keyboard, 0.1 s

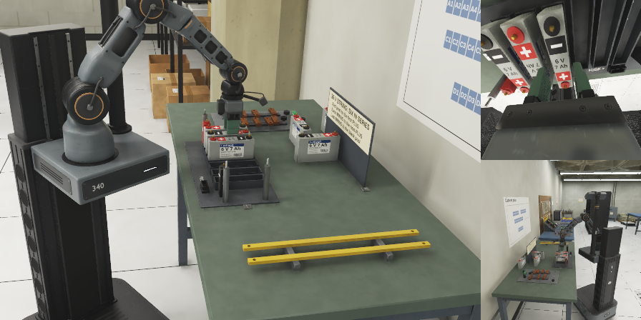R -6 600 1528, 0 100 0, 20 0 -98, 41. Base. Camera 739, 2 42 91, 100 -4 0

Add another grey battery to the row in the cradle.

> r6
